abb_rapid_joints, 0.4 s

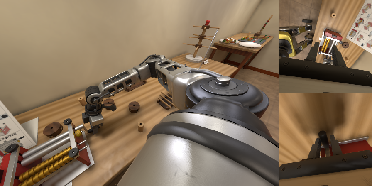R joints 74 45 -96 109 -103 60 -10, 415 -106 872, 8 30 -95, -96 26 0, 28. L joints 138 47 -98 98 -53 111 136, 359 215 1267, 0 0 -100, 98 -17 0, 37. Torso joints 445. Base. Head -52 42. Camera 91 -66 1324, 45 -59 -67, -79 -61 0
T_ROB_R: MoveAbsJ [74.3,44.8,-95.7,108.7,-103.2,59.9,-9.6], vmax, fine, tool0;
T_ROB_R: g_MoveTo 27.7;
T_ROB_L: MoveAbsJ [137.9,46.6,-98.1,97.9,-52.7,111.4,136.2], vmax, fine, tool0;
T_ROB_L: g_MoveTo 36.8;
Set_torso [444.7];
Set_base [0.0,0.0,0.0];
Set_head [-52.4,42.1];

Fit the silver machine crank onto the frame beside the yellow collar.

T_ROB_R: MoveAbsJ [75.9,46.6,-94.7,110.9,-101.6,61.6,-9.6], vmax, fine, tool0;
Set_base [0.0,0.1,0.0];
Set_head [-52.3,42.1];
